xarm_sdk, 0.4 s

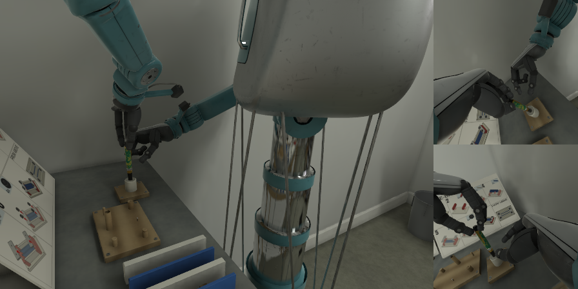R 396 -9 881, 5 89 -46, 100 -6 0, 9, tips 15 30 124, 15 64 125, 7 43 74. L 397 38 941, 9 -1 -100, -65 76 -7, 9, tips 15 -33 124, 24 -57 125, 7 -58 125. Base. Camera 136 626 1157, 7 -94 -33, -100 -9 3
right.set_servo_cartesian([396.3, -9.4, 881.3, 179.5, -62.9, 87.1])
right.set_gripper_position(81)
right.move_thumb(15.4, 29.6, 124.1)
right.move_index(15.4, 64.1, 125.2)
right.move_middle(6.6, 43.4, 73.6)
left.set_servo_cartesian([397.3, 38.1, 941.1, -176.0, 3.3, -139.0])
left.set_gripper_position(81)
left.move_thumb(15.3, -33.1, 124.0)
left.move_index(23.7, -56.8, 125.2)
left.move_middle(7.2, -57.7, 125.2)
base.move(0.0, 0.0, 0.0)

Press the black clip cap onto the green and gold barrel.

right.set_servo_cartesian([396.4, -9.5, 881.2, 179.5, -62.9, 87.1])
right.set_gripper_position(80)
right.move_thumb(15.7, 30.1, 124.2)
right.move_index(15.2, 63.8, 125.1)
right.move_middle(6.6, 43.5, 73.8)
left.set_servo_cartesian([397.0, 37.8, 941.0, -176.0, 3.3, -139.0])
left.set_gripper_position(223)
left.move_thumb(15.3, -26.2, 124.0)
left.move_index(23.8, -67.3, 125.2)
left.move_middle(6.5, -66.8, 125.2)
